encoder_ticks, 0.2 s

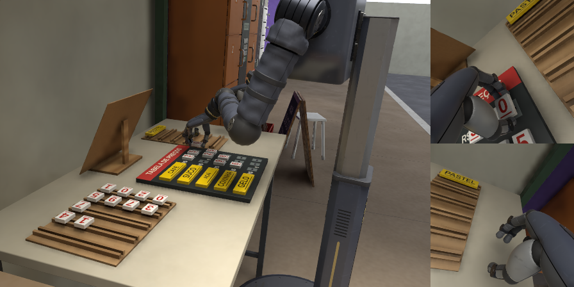R joints 26 74 -63 118 15 -38 84, 460 -298 979, 11 21 -97, 99 -9 10, 43, tips 15 18 125, 24 75 126, 6 76 125, -10 40 66, -22 39 59. L joints 17 9 -55 96 -15 -83 66, 462 11 899, 0 0 -100, -98 -17 0, 33, tips 16 -22 124, 24 -70 125, 7 -70 125, -10 -43 56, -22 -41 51. Torso joints 879. Base. Camera -164 1169 1344, 40 -86 -32, -89 -44 6
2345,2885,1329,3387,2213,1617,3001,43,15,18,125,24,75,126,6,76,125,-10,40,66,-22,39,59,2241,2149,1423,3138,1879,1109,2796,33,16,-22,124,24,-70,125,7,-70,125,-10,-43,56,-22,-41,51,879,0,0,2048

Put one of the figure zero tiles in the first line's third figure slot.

2345,2885,1329,3388,2213,1616,3001,43,15,18,125,24,75,126,6,76,125,-10,40,66,-21,39,60,2240,2149,1423,3135,1878,1112,2798,19,17,-34,122,23,-64,124,6,-64,123,-10,-43,56,-21,-41,52,879,0,0,2048
